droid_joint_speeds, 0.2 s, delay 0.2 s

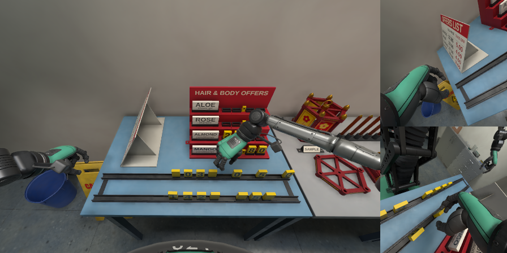R joints 55 45 -76 84 105 -71 -89, 403 -145 121, 0 1 -100, -44 90 1, 29, tips 15 25 124, 23 69 125, 6 69 125, -10 40 66, -21 39 60. L joints 58 102 -91 128 39 -33 55, 346 377 186, 0 0 -100, -100 0 0, 5, tips 15 -39 124, 21 -82 125, 6 -37 72, -10 -40 66, -22 -39 60. Torso joints 428. Base. Head 0 46. Camera 82 0 668, 69 0 -72, 0 -100 0

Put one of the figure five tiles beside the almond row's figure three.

[0.06, -0.29, -0.20, 0.06, -0.24, -0.51, -0.63, 0.70, 0.000, 0.000, 0.000, 0.000, 0.000, 0.000, 0.000, 0.000, 0.000, 0.000, 0.000, 0.000, 0.000, 0.000, 0.000, 0.00, 0.00, 0.00, -0.01, 0.01, 0.00, 0.00, 0.95, 0.000, 0.000, 0.000, 0.000, 0.000, 0.000, 0.000, 0.000, 0.000, 0.000, 0.000, 0.000, 0.000, 0.000, 0.000, 0.000, 0.000, 0.000, 0.00, 0.00, 0.00]
